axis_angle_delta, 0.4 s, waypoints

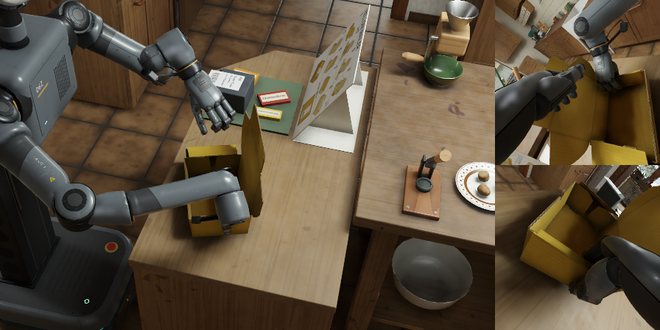R 634 -139 830, 4 0 -100, -22 97 -1, 6, tips 16 37 122, 24 58 124, 6 60 124, -14 62 120. L 542 24 1038, 16 6 -99, -81 58 -10, 0, tips 66 -95 80, 27 -80 105, 6 -85 111, -16 -79 106. Base. Camera 861 -1195 2179, -12 69 -72, 98 21 4

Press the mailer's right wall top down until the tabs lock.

right position: 0.0 0.0 -0.1; rotation: -0.37 0.12 -0.92 0.1; gripper: 0.0; thumb: 0.1 0.8 -0.2; index: 0.0 -0.3 -0.1; middle: 0.0 -0.1 -0.1; ring: 0.0 -0.2 -0.1
left position: -0.8 2.2 -4.2; rotation: 0.47 0.40 -0.79 16.1; thumb: 0.1 0.0 -0.1; index: 0.0 0.0 0.0; middle: 0.0 0.0 0.0; ring: 0.0 0.0 0.0
